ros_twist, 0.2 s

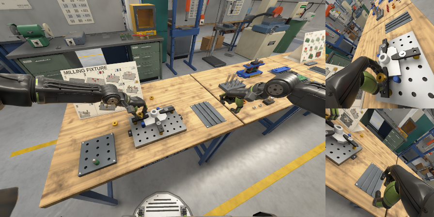R 491 -333 165, 0 0 -100, 91 42 0, 21, tips 16 21 106, 17 72 108, 6 44 74, -10 40 66, -21 39 60. L 516 116 94, 0 1 -100, -71 70 1, 24, tips 17 -28 124, 23 -66 125, 6 -67 125, -10 -41 57, -21 -41 52. Base. Head -1 46. Camera 104 -4 570, 69 -1 -72, -2 -100 0

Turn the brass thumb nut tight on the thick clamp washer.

right_twist: {linear: {x: 0.000, y: 0.000, z: 0.000}, angular: {x: 0.00, y: 0.00, z: 0.00}}
right_gripper: {position: 0.021}
right_thumb: {thumb_x: 0.000, thumb_y: 0.000, thumb_z: 0.000}
right_index: {index_x: 0.000, index_y: 0.000, index_z: 0.000}
right_middle: {middle_x: 0.000, middle_y: 0.000, middle_z: 0.000}
right_ring: {ring_x: 0.000, ring_y: 0.000, ring_z: 0.000}
right_little: {little_x: 0.000, little_y: 0.000, little_z: 0.000}
left_twist: {linear: {x: -0.002, y: -0.002, z: 0.000}, angular: {x: -0.03, y: -0.01, z: -0.93}}
left_gripper: {position: 0.009}
left_thumb: {thumb_x: 0.000, thumb_y: 0.000, thumb_z: 0.000}
left_index: {index_x: 0.000, index_y: 0.000, index_z: 0.000}
left_middle: {middle_x: 0.000, middle_y: 0.000, middle_z: 0.000}
left_ring: {ring_x: 0.000, ring_y: 0.000, ring_z: 0.000}
left_little: {little_x: 0.000, little_y: 0.000, little_z: 0.000}
cmd_vel: {linear: {x: 0.000, y: 0.000}, angular: {z: 0.00}}
head: {pan: 0.00, tilt: 0.00}
